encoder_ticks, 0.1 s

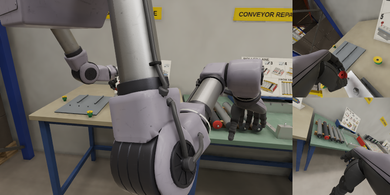R joints -15 22 125 14 -71 13, 401 -340 167, 0 0 -100, 100 0 0, 96, tips 15 -12 123, 26 105 124, 5 106 125, -16 106 122, -40 102 103. L joints 19 2 76 -33 -110 108, 457 391 133, 0 0 -100, 44 -90 0, 20, tips 15 -29 124, 22 -64 125, 5 -64 125, -12 -43 56, -28 -40 51. Torso joints 633. Base. Camera -162 -480 444, 67 66 -33, 71 -70 2
1876,2297,3467,2211,1242,2193,96,15,-12,123,26,105,124,5,106,125,-16,106,122,-40,102,103,2269,2071,2917,1668,796,3273,20,15,-29,124,22,-64,125,5,-64,125,-12,-43,56,-28,-40,51,633,0,0,2048

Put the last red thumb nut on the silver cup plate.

1876,2297,3467,2211,1241,2193,96,15,-12,123,26,105,124,5,106,125,-16,106,122,-40,102,103,2267,2070,2907,1665,808,3281,5,16,-45,120,21,-56,123,5,-56,122,-12,-42,56,-27,-40,51,633,0,0,2048
